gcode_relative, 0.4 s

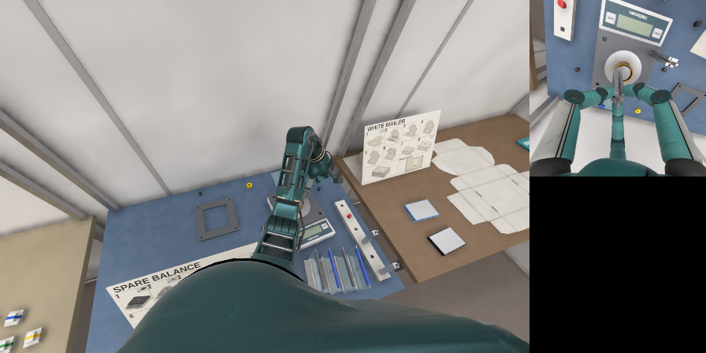R 460 -313 243, 1 1 -100, 18 98 1, 15, tips 0 -14 151, 15 9 152, -14 8 151. Base. Camera 100 -22 875, 56 -18 -81, -30 -95 0

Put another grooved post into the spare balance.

G91 G1 X56.7 Y67.4 Z-9.0 A0.7 B0.8 C2.9 S0.4
M100 (index) -1.0 0.0 -0.1
M100 (middle) 0.0 1.0 -1.0
